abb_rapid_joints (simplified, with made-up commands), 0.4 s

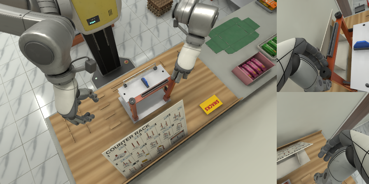R joints 136 69 -119 112 104 -74 120, 632 -251 1245, 2 33 -94, 53 -81 -27, 37, tips 14 24 134, 26 77 136, 7 78 135, -11 43 71. L joints 116 63 -109 112 109 -33 10, 646 116 1132, -1 1 -100, -59 81 1, 33, tips 15 -26 134, 26 -75 136, 7 -75 136, -11 -44 71. Torso joints 731. Base. Camera 832 -191 1701, -33 19 -92, 54 84 -2
T_ROB_R: MoveAbsJ [135.5,68.6,-118.8,111.7,103.9,-74.1,119.9], v10, fine, tool0;
T_ROB_R: g_MoveTo 37.3;
T_ROB_R: Set_thumb [14.2,23.6,133.9];
T_ROB_R: Set_index [25.8,76.9,135.6];
T_ROB_R: Set_middle [6.7,77.5,135.4];
T_ROB_R: Set_ring [-10.7,43.5,71.2];
T_ROB_L: MoveAbsJ [116.4,62.9,-109.0,111.6,108.8,-32.9,10.4], v10, fine, tool0;
T_ROB_L: g_MoveTo 32.5;
T_ROB_L: Set_thumb [14.6,-26.4,134.0];
T_ROB_L: Set_index [26.1,-75.0,135.8];
T_ROB_L: Set_middle [6.9,-75.3,135.9];
T_ROB_L: Set_ring [-10.7,-43.6,71.2];
Set_torso [730.8];
Set_base [0.0,0.0,0.0];

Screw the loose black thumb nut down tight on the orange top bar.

T_ROB_R: MoveAbsJ [135.4,68.6,-118.9,111.8,103.7,-73.9,120.0], v10, fine, tool0;
T_ROB_R: Set_thumb [14.0,23.7,133.8];
T_ROB_R: Set_index [25.8,77.0,135.2];
T_ROB_R: Set_middle [6.6,76.8,135.1];
T_ROB_R: Set_ring [-10.8,43.0,70.8];
T_ROB_L: MoveAbsJ [119.2,61.3,-114.4,121.1,70.5,-44.4,78.2], v100, fine, tool0;
T_ROB_L: Set_thumb [14.3,-25.9,134.3];
T_ROB_L: Set_ring [-10.7,-43.6,71.4];
Set_torso [732.0];
